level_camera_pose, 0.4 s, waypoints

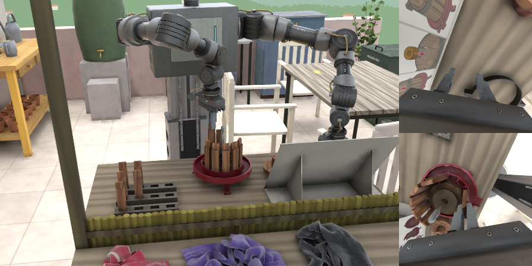R 39 594 1413, 0 100 0, -60 0 80, 8. L 525 752 1367, 0 100 0, -34 0 94, 48. Base. Camera 802, -1 41 91, 100 2 0
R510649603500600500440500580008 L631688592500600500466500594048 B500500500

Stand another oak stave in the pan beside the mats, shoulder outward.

R509652603499600500440499580000
